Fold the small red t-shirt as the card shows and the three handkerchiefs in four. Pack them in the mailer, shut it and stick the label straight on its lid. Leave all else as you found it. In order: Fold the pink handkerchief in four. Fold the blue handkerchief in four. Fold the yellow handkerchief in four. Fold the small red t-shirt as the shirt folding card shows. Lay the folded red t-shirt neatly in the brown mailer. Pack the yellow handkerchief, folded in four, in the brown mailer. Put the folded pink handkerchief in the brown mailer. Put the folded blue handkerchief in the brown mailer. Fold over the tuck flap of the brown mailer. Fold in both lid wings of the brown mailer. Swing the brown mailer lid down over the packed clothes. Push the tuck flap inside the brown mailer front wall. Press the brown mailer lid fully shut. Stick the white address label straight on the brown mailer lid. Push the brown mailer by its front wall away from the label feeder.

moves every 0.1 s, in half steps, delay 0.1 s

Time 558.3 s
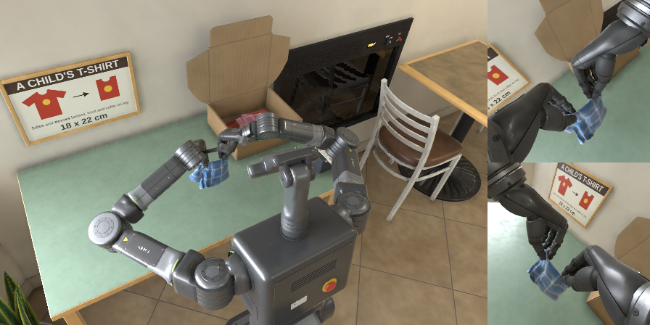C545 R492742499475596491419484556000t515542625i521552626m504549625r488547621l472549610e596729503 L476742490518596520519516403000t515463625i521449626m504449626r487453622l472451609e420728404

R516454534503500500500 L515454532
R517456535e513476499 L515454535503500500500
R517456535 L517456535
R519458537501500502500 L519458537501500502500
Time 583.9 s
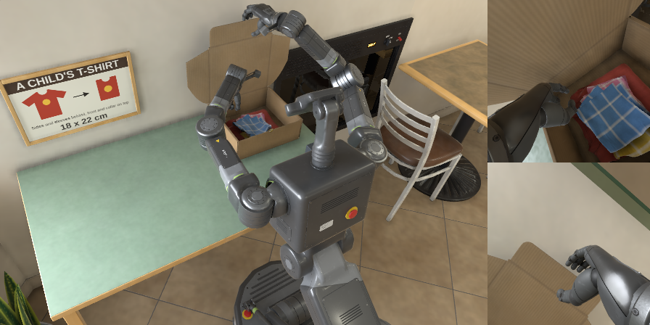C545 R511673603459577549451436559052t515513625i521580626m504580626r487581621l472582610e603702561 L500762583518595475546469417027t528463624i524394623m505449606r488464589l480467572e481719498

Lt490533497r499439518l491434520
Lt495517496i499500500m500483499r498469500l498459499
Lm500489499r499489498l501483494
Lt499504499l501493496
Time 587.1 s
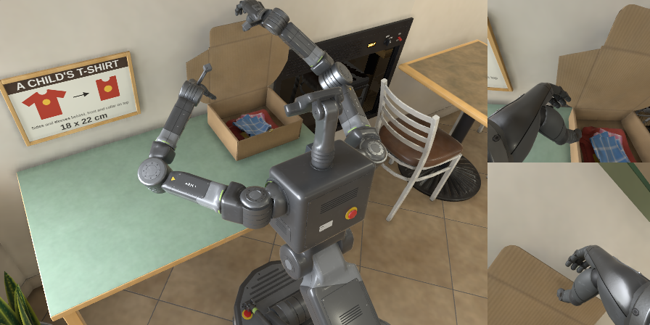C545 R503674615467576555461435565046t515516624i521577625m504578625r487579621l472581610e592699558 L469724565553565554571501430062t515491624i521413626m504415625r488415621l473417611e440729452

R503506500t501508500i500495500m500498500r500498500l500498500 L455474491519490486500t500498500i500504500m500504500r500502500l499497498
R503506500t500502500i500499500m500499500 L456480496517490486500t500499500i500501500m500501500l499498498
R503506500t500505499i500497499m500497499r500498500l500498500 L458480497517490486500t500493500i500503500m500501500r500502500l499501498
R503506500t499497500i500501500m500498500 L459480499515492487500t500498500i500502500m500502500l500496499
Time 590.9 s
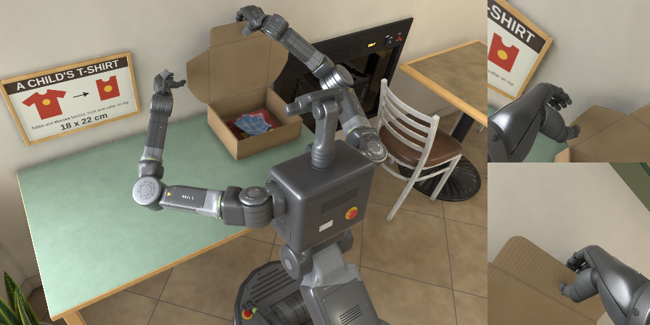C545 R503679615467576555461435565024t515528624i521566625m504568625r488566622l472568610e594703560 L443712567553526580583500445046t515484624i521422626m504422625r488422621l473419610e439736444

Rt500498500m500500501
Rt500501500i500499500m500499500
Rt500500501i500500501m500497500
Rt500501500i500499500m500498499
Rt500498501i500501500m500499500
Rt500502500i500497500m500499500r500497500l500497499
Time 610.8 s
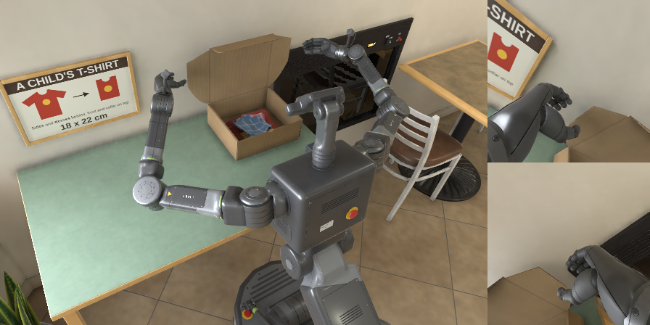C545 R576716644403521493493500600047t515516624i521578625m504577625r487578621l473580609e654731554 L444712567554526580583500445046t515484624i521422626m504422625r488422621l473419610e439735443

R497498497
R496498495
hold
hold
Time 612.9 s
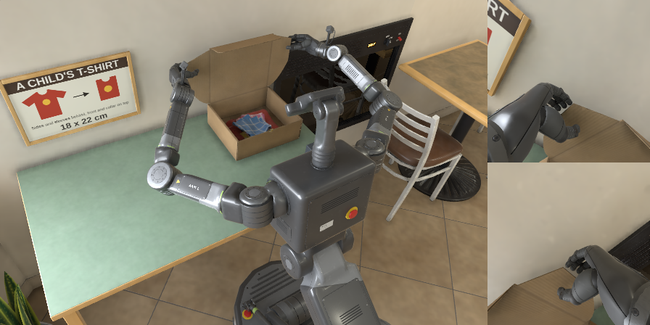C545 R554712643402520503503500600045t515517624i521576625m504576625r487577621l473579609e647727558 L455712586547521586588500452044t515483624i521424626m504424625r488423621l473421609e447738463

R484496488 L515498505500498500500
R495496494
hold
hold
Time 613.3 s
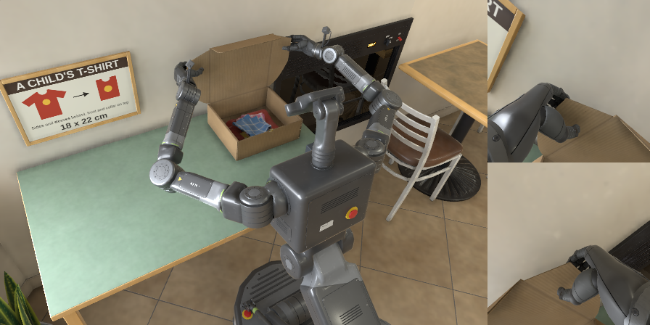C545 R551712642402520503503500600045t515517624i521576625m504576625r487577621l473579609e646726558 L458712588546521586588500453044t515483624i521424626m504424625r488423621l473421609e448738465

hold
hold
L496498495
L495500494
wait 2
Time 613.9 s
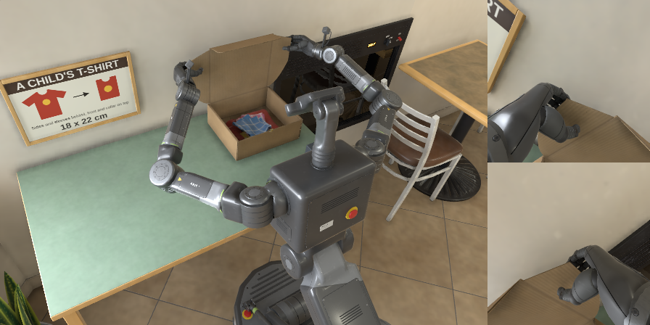C545 R552712642402520503503500600045t515517624i521576625m504576625r487577621l473579609e646726558 L457712587546521586588500453044t515483624i521424626m504424625r488423621l473421609e447739464

hold
Rt500501500r500496500l500497500 Li500501500r500504500l500503500
Rt500506499i500497500m500499500 Lt500495500i500503500m500501500
Rt500502500i500498500r500499500 Lt500498500m500502500r500501500l500501500
Rt500503500r500499500l500499500 Lt500497500m500501500r500501500l500501500
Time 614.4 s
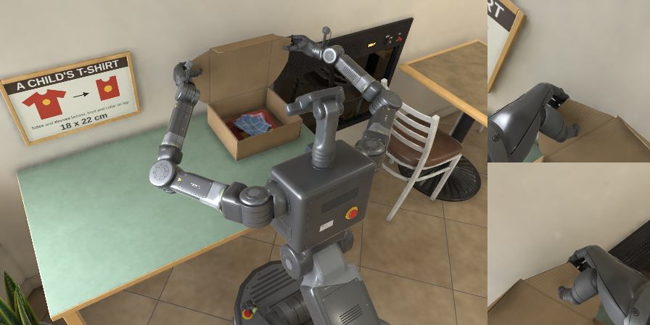C545 R552712642402520503503500600040t515520624i521574625m504575625r487574621l473576609e646726558 L457712587546521586588500453039t515480624i521427626m504425625r488426621l472423610e447739464

Rt500507499i500496499m500498500 Lt500492499i500505499m500503500
Rt500501500i500499500m500501500 Lt500499500i500501500m500501500
Rt500504500i500497500m500499500r500497500l500496500 Lt500495499i500504499m500502499r500503500l500504500
Rt500499501i500500501m500499501r500498500l500498500 Lt500501500i500501500m500503500
Ri500497500m500496500r500498500l500497500 Lt500497500i500502500m500501500
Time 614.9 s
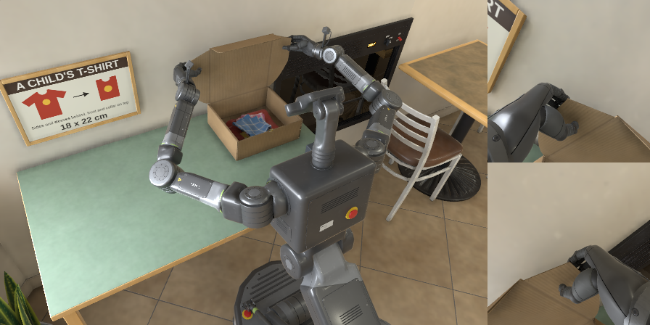C545 R552712642402520503503500600034t515524624i521572625m504575625r487572621l473574609e646726558 L457712587546521586588500453032t515476624i521430625m504427625r488428621l472426609e447739464

Rt500499500i501500500m500498500 Lt500501501i500499501
Rt500506499i500496500 Lt500499500i500501500m499500500
Rt500501500i500499500m500498500 Lt500501500i500499500m500502500
Rt500502500i500496500m500495500r500496500l500497500 Lt500498500i500503500m500504500r500503500l500503500
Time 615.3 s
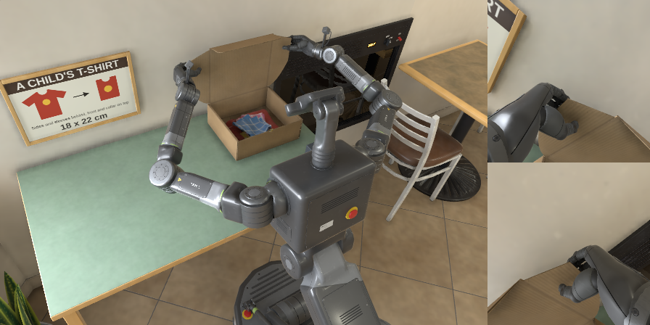C545 R552712642402520503503500600030t515526624i521569626m504572625r487571621l473572609e646726558 L457712587546521586588500453030t515475624i521431625m504428625r488429621l472428609e447739464

Ri500498500 Lm500504500
Rt500502500m499500500 Lt500496500m500499500r500503500
Rt500507498i500496499m500500499 Lt500491498i500505499m500501500
Rt501512497i500494498m500499499r500497500l500496500 Lt501489497i500506498m500502499r500504500l500504500
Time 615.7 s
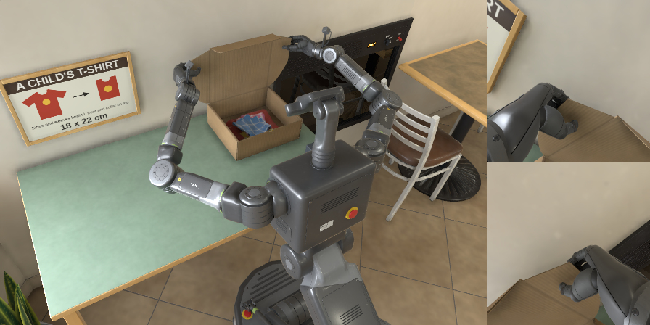C545 R551712642402520503503500600026t515527624i521567625m504569625r487567621l473570609e646726558 L457712587546521586588500453025t515472624i521433625m504431625r488432621l472430610e447739464

Rt501513497i500493498m500497499 Lt501488497i500506498m500504499
Li500504499m500503499
Rm500498500r500497500l500499500 Lr500503500
Rt500505499i500498500m500498500r500497500 Lt500495499i500502500m500502500r500503500
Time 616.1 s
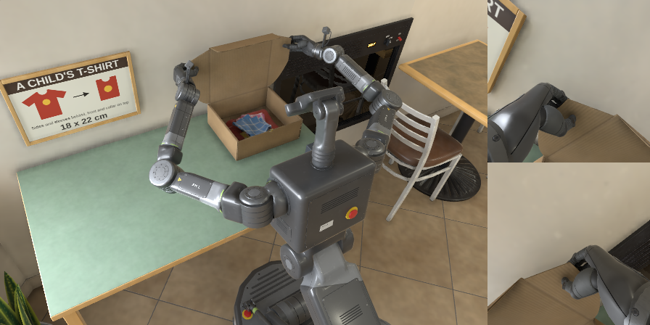C545 R551712642402520503503500600010t516538622i521560623m504566624r487564621l473567609e646726558 L457712587546521586588501453009t516462622i521440623m504435624r488436621l472433610e447739464

Ri500498500m500498500r500497500 Li500502500m500502500r500503500l501502499
Rt500505499i500498500m500498500r500498500 Lt500495499i500502500m500502500r500502500
Rt500505499i500497500m500498500r500498500 Lt500495499i500502500m500502500r500502500
Rm500498500r500497500 Lt500495498i500502500m500502500r500502500l500501500
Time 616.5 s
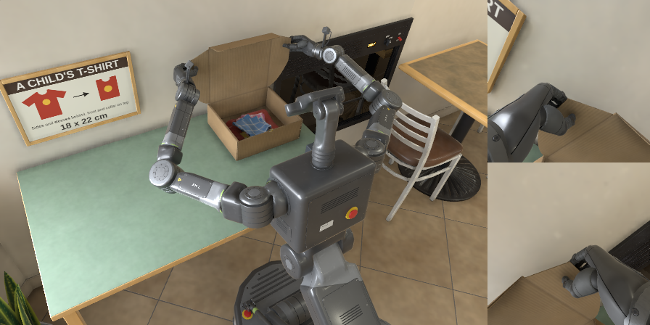C545 R551712642402520503503500600006t516540622i521557623m504564624r487561621l473568609e646727558 L457712587546521586588501453005t516460622i521442623m504437624r488439621l472433609e447739464

Rt500505498i500497500m500498500r500498500 Lt500494498i500502500m500502500r500503500
Rt500506498m500497500 Li500503499m500502500r500502499
Rr500498499 L497498497r500502499
Rt501507498i499497499 Lm500501500r500502499
Rm500499500 Lt500494498i500502500m500501500
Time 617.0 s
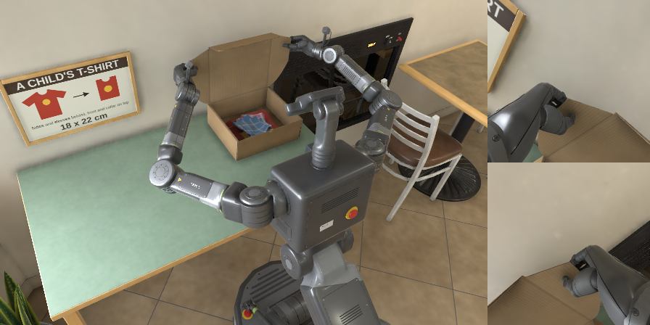C545 R552712642402520503503500600002t516541622i520556624m504560624r487560622l473568609e646727558 L457712588546521586588501453002t516460622i521444624m504440624r488440621l472433609e447739464

Ri500496499
Rm500499500 Lt501493498
Li500503499m500501500
R500498494500506500500t500507498m500499500 L502498493500496500500
R502498490499510498500i499496499e513482494 L505498490500492500500m500501500
R502498485499514498500 L508498488499488498500t500493498
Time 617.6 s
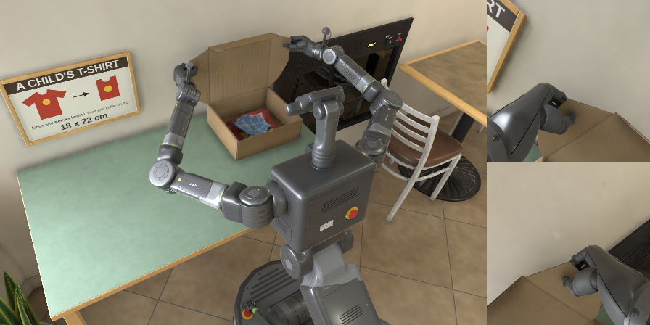C545 R552712641402520506507500600001t516541622i521556624m504559624r487560622l473568609e648725557 L458712587544521588589501455001t516459622i521444624m504441624r487440622l472433609e447739465

R504498483499514498500t500508497i499495498 L509498486499486498500
R501500483499514498500m500499500 L512498487500484500500i500504499m500501500
R500500482500514500500 L512498487500484500500t500492497
R500500482500514500500 L514498488499486498500
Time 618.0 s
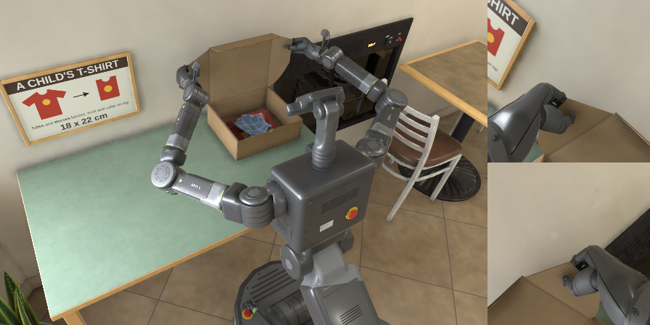C545 R553712639404521516517500599001t516541622i520556624m504559624r487561622l473568609e651724556 L459712585534521592594501465001t516459622i521444624m504441624r487439622l472432609e449742466

R499500480499516498500e507500496 L515498490499486498500
R499500480499516498500 L515498490499486498500m500502500
R496500480497514500500 L516498488500486500500
R494500478498514501500 L519498489500486500500m500502499
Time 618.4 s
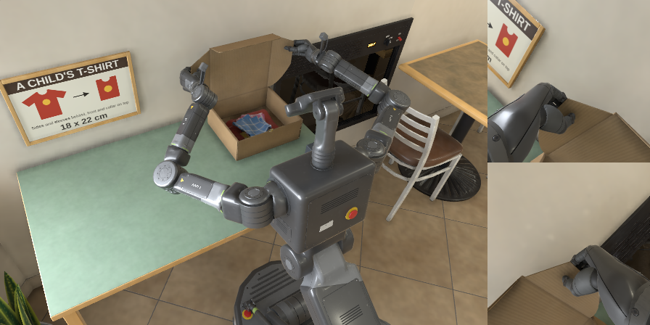C545 R553712636406521527527500596000t516542622i520556624m504559624r487561622l473569609e653724555 L462712583524521595597500475000t516458622i521444624m504442625r487439622l472431609e450743468

R495500476500514500500r501497499 L521498490499486498500t501493498i499505499
R493500474499514498500l499498500 L523498490499486498500i499505498
R490500474497514500500m500498499 L525498492500488500500e513496518
R489500472498514501500i500494498 L526500493502488499500l501502500e514496519
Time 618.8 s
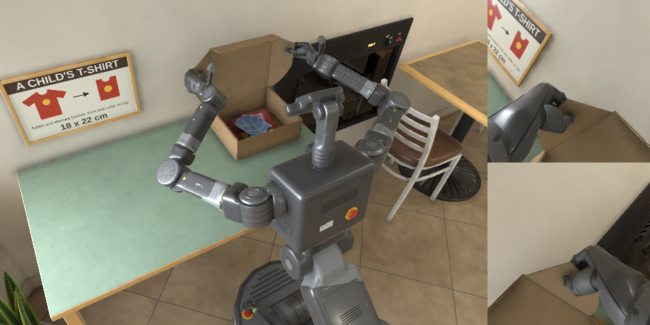C545 R554712632410521537538500593000t516543622i520556624m504559625r488561622l472568609e653725555 L465712581514521597599500486000t516457622i521444624m504441624r487439622l472432609e452743471

R489500472500514500500l500497500 L526500493502486499500i500506498m500503499l501502500
R489500478500510500500t500506498 L524498495499490498500i500507498
R490498485
L508498501500500500500
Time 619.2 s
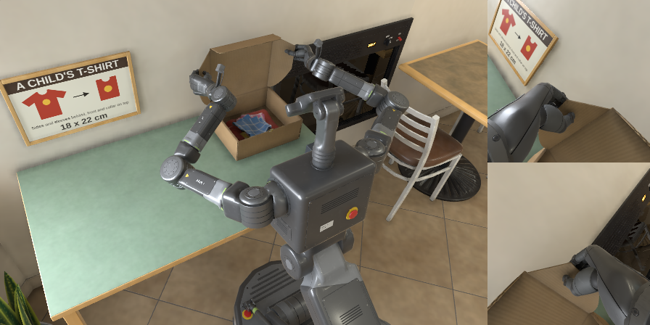C545 R553712629413521544545500589000t516543622i521556624m504559624r488561621l472566609e652726555 L468712579506521597600500494000t516457622i521444625m504441624r487439622l473434609e455743474

R492498494i500493498l501498500 Lt501494498l500501500
hold
R491500492 L508500501
R487500485 L516500500i499508497
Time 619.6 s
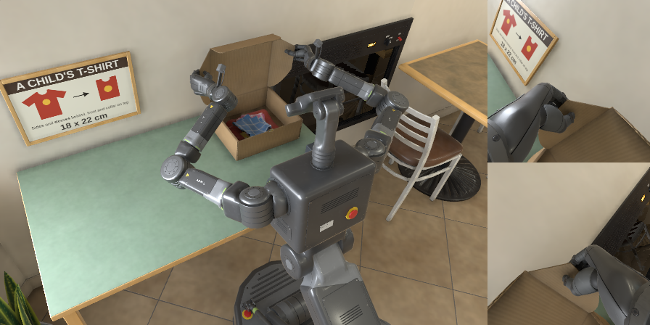C545 R553712629413521544545500589000t516543622i521556625m504559624r488561621l473565610e652726555 L468712579506521598600500494000t516457622i521444625m504441624r487439622l473434609e455743474

R486500481 L521500500
R484502479i499492497r500499500l500498499 L523502502500504500500
R484502479 L523502502l500501500
R484502479497496500500 L523502502
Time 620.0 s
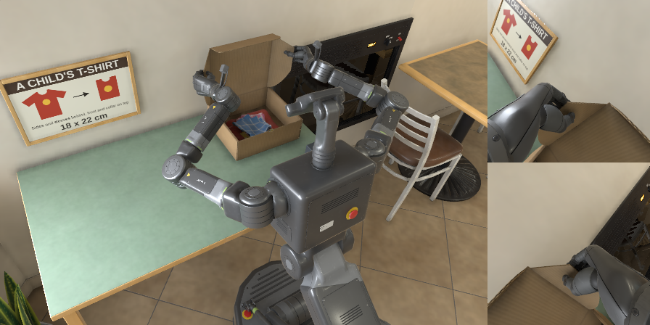C545 R552712626413521544545500589000t516543622i521556625m504558624r488560621l473563609e652726556 L471712579507520598600500493000t516457622i520444625m504442624r488441621l473435609e456744475

R486504481i500492497r500499500 L523502502
R486504481l500501500 L521504500t501493497
R487504482499496498500m500499500 L518504500500504500500
R487502482499494498500r500499500 L517502498500506500500
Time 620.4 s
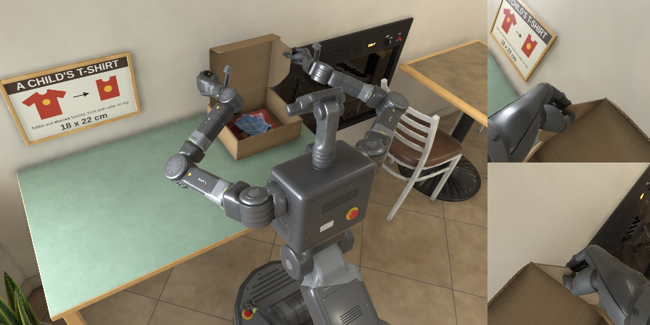C545 R551712622412521543544501590000t516543622i521557625m504558624r488559621l473563609e652726555 L475712579507520598600500493000t516458622i520444625m504443624r488442621l473435609e457744476

R487502482500492500500t500503499i500496499 L517502498500508500500t500496499i500504499m500501500
R489502481500490500500t500501500i499500500m500500499r500501500l500499500 L516502497498508501500t500499500i500500501m500499500
R491500481499490498500t500500499i500501500m500501500l500501500 L515500495498508501500t500501500i500499500r500499500l500499500
R493500482499492498500t500499500i500501500m500502500r500503500 L515500495500508500500i500499500m500498500r500498500l500498500
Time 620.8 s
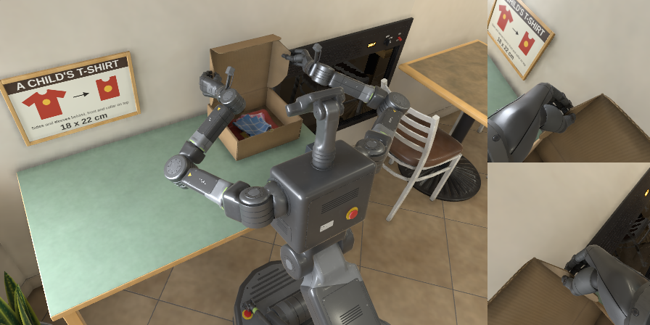C545 R550713619410521539540501592002t517542623i521559625m504559624r488559621l473563609e653726555 L478713578511520597599500488002t516459623i520441626m504442624r488442621l473435609e457745476

R493498482500492500500t500500499i500499499m500501500r500501500l500501500 L515500495500510500500t500499500i500502499m500501500r500499500l500499500e495496494
R491498481500492500500t500499500i500499499r500501500l500501500 L516500494500510500500t500500499i500502499m500500499r500499500l500499500
R493498480500492500500t499493500i500504499m500505500r500505500l500505500 L518498493500508500500t500506500i500497499m500495500r500495500l500495500
R494498481500490500500t499490502i500505500m500508501r500506500 L518498493500510500500t499512501i500495499m500492500r500494500
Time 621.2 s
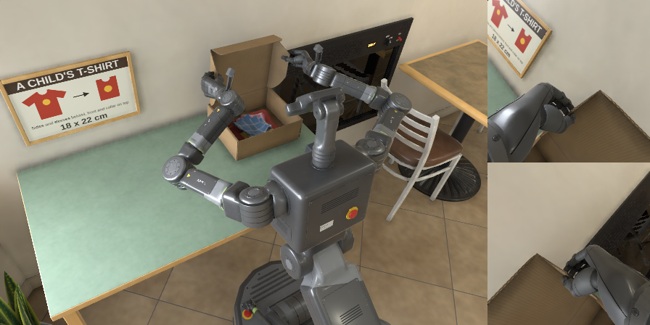C545 R549713617409521535536501593007t516540622i521562625m504561624r488562621l473566609e655726554 L480713577516520597599500484007t516461622i520438626m504439624r488439621l473433609e456745475

R494498481500488500500t499490502i500505500m500509501r500505500l500504500 L516498494500512500500t499510501i500497499r500496500l500497500
R494498481502488499500t499491502i500505500m500508501r500505500l500503500 L516498494500512500500t499509501i500496499m500492500r500495501l500497500
R493498482502488499500t500491501i500505500r500505500l500505501 L516500494500512500500t500507501i500496500m501492501r500495501l500496500
R493498482500486500500t500493500i500503499r500505500 L516500494500514500500t500507501i501496500m500494501r500494500
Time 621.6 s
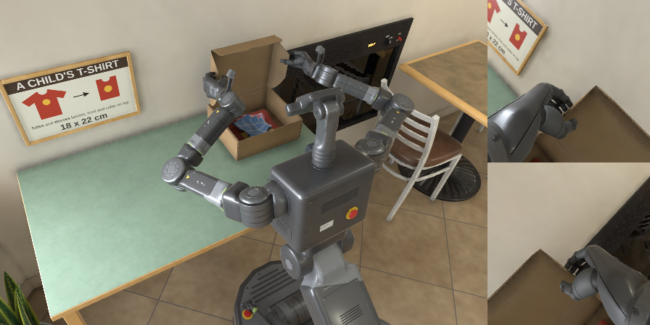C545 R548713613406521528528500596030t515527624i521573625m504572625r488569621l473572609e657726552 L484713576523520595597500476030t515473624i520428625m504428625r488432622l473428609e455746473

R494500481500486500500t500494500i500502500m500503500r500504500l499504500 L513500494498514501500t500507500i501497499m500496500r500494500l499496500
R496500483500488500500t500495500i500502500m500503500r500504500 L515500493498514501500t500505500
R496500483500488500500t500494500i499503500m500504500r500505500l500504500 L515500493500514500500t500506500i500498499m500497500r500495500l500496500
R496500483500488500500m500504499 L515500493500512500500t500504500i500499500m500498500l500497500
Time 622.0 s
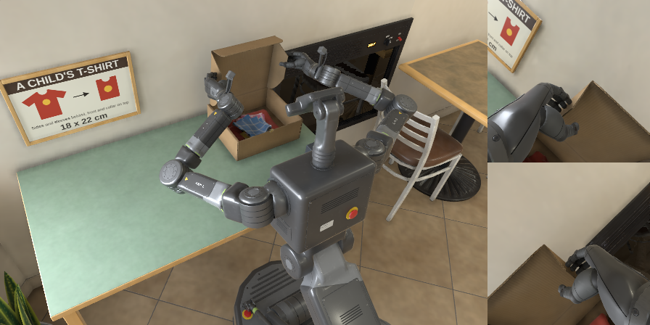C545 R548714610404521519520500598043t515520624i521578625m504577626r488575621l472576609e659726551 L487714575532521592595500468043t515480624i521422624m504423625r488426622l472423609e453746471

R498502483499486498500t500495500i500502499m500505499r500504500l500505500 L513502491500514500500t500505500i500498500m500496500r500495500l500496500
R498502483499486498500r500503500 L515502490500516500500
R500502482500486500500t500495500i500501500m500503500r500504500l500505500 L514502488500516500500t500504500i500498500m500496500r500495500l500496500e488500484
R500504482500484500500m500501500l500503500 L512504490500516500500t500503500i500500501m500498500r500497500e487498482
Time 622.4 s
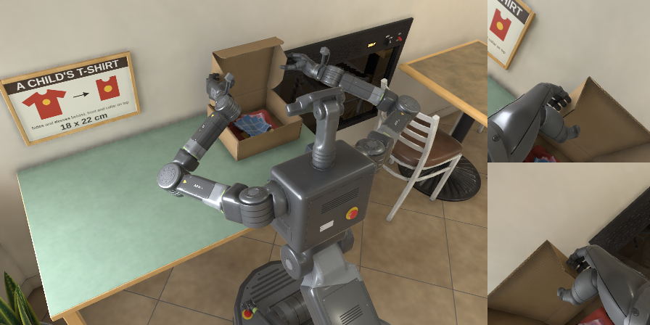C545 R548714607403521510510501599053t515515624i521584625m504582625r488579621l472582609e662726549 L489714573540521589591500459053t515485624i521416624m504418625r488420622l472419609e452747468

R503504482500484500500t500495500i500501500m500502500r500505500l500504500 L514504488500516500500t500505500i500499501m500497500r500496500l500495500e490500482
R503504482500486500500t500497500i500499500 L514506488500516500500m500499500l500497500e491504481
R503506482500486500500t500496500i499500500m500503500r500505500 L514506485500516500500t500505500i499500500m500498500r500496500l500498500e491504481
R503506479502484499500m500503501l500502500 L512506484500516500500r500497500l500498500e490504482
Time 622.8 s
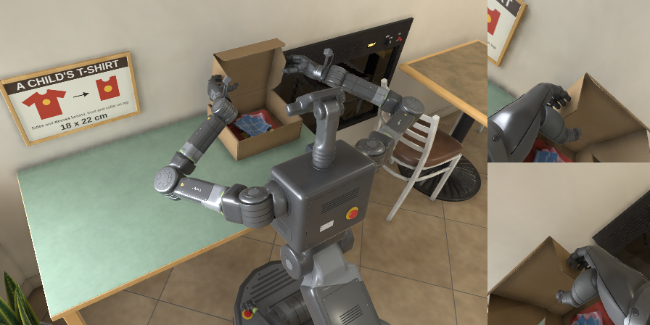C545 R549716603402520500500501600061t515510624i521588625m504585625r488584621l472586609e665725547 L492716570549521584586500450061t515490624i521412625m504416625r487416622l472414609e449747464

R501504483500488500500i500498501m500501501l500502500 L511504488500512500500e493502485
R499500490500494500500i500496501 Li500504500
Ri500494501m500499500 L503500497i500505501
L503500497i500506501
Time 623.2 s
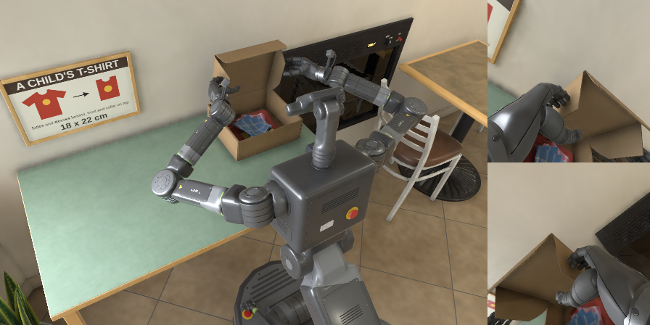C545 R550716601402521495495500600064t515509624i521589625m504586626r488586621l472588609e666725545 L493716569553521582584500446064t515492624i521411625m504415625r487414622l472412609e448748462

Ri500493500 Li500506501
Ri500493500 Li500506500
Ri501493500 Li500506500
Ri501493500 Li500506500
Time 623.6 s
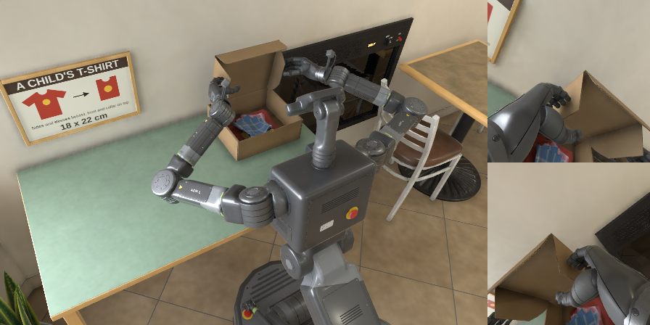C545 R550717601402521495495501600063t515508624i521587625m504586626r488586621l472588609e666725545 L493717569553521582584500446063t515492624i521413626m504415625r487414622l472412609e448748462

Li500506500
hold
hold
R501500492 L505502493500504500500
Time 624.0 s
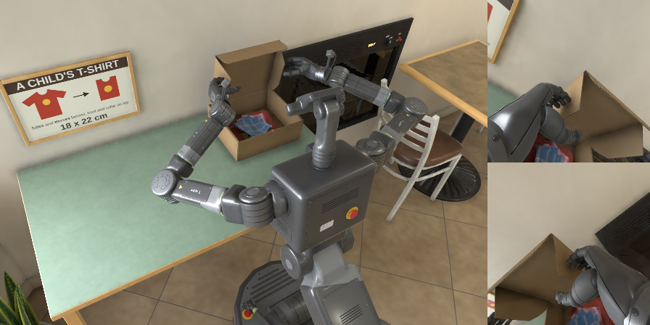C545 R550717601402521495495501600062t515508624i521585625m504586626r488586621l472588609e666725545 L493717569553521582584500446062t515492624i521415626m504415625r487414622l472412609e448748462

R504504486500498500500 L508504488i501504500
R507506481500496500500i500497500 L507508483500504500500
R508508482i500498500 L508508482500504500500i501502499
R510510481502496499500i500499500 L510510481500504500500i500501499
